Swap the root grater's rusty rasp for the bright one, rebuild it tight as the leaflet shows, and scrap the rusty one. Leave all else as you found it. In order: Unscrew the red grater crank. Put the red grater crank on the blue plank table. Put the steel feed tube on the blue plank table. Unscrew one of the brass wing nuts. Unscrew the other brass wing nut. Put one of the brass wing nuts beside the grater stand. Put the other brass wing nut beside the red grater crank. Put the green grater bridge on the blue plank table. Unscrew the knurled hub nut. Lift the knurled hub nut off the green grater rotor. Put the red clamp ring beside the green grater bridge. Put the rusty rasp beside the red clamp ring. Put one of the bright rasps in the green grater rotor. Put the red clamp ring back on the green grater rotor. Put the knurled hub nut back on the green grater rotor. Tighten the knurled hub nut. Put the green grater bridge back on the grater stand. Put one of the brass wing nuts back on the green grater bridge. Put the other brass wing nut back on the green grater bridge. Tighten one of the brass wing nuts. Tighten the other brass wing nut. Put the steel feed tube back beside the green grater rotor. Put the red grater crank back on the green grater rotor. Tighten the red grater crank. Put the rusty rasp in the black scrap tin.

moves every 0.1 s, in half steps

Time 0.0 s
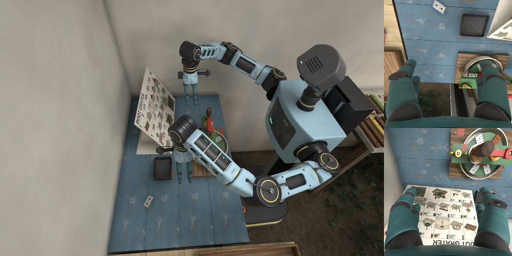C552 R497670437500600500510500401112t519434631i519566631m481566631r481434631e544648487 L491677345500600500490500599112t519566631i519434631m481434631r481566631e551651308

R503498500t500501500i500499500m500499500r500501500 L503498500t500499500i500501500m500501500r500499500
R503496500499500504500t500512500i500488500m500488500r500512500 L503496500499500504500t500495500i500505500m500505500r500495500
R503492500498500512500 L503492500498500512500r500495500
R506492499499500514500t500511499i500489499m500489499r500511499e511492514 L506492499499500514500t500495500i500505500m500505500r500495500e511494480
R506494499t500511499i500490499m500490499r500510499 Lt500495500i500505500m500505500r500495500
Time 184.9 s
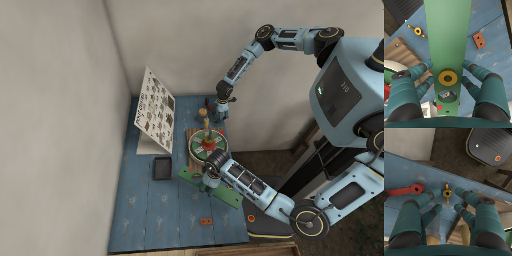C552 R541731452500600500538500408024t518480631i519520631m481520631r481480631e590626486 L520708338499600500447500415051t518533630i519466631m481466631r481533631e579648289

L505404602500546500500
L507420627500558500500
L509432641500566500500
L509440647500568500500
L509444647500568500500
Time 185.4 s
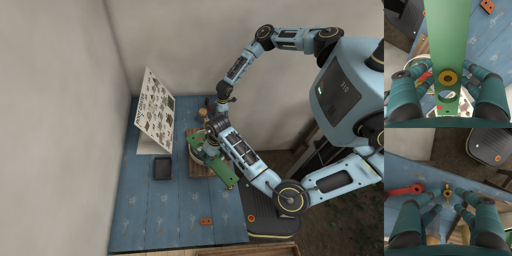C552 R541731452500600500538500408024t518480631i519520631m481520631r481480631e590626486 L520692365500600500417500445051t518533630i519466631m481466631r481533631e568643304

L509448641500566500500
L509452634502562501500
L509466618502556501500
L509484600502546501500
L505512566502532501500
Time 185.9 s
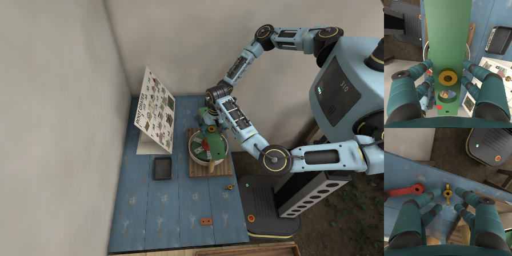C552 R541731452500600500538500408024t518480631i519520631m481520631r481480631e590626486 L522684393501600500401500487051t518533630i519466631m481466631r481533631e563635328

L503532534
L502530510502506501500
hold
hold
hold
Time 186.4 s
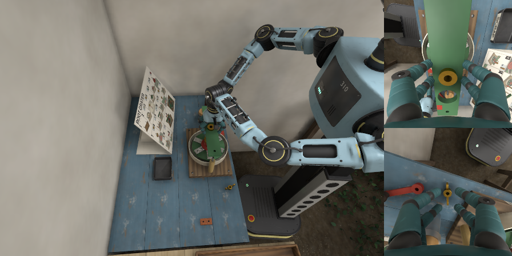C552 R541731452500600500538500408024t518480631i519520631m481520631r481480631e590626486 L522690398500600500400500495051t518533630i519466631m481466631r481533631e564635333

hold
hold
hold
L502494494
hold
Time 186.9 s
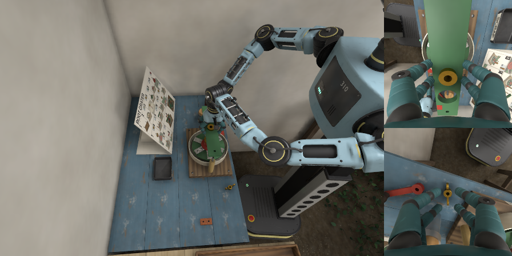C552 R541731452500600500538500408024t518480631i519520631m481520631r481480631e590626486 L522690398500600500400500494051t518533630i519466631m481466631r481533631e564635333

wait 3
L504496498
L504496498502500501500
L506498499
L504502498
L504504498
